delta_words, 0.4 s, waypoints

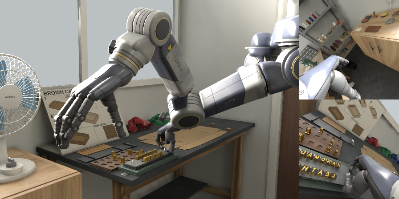R 68 380 1194, 0 100 0, -59 0 81, 12, tips 18 27 107, 18 64 108, 6 44 65, -10 42 58, -22 41 53. L -106 143 541, 0 100 0, 85 0 52, 96, tips 15 12 123, 21 -106 124, 4 -106 125, -13 -107 122, -28 -104 102. Base. Camera 406, 0 13 99, 100 -1 0

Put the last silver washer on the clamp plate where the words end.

R up 4 open 4t499498500i499505500m500500508r500498506l500500504 L right 0
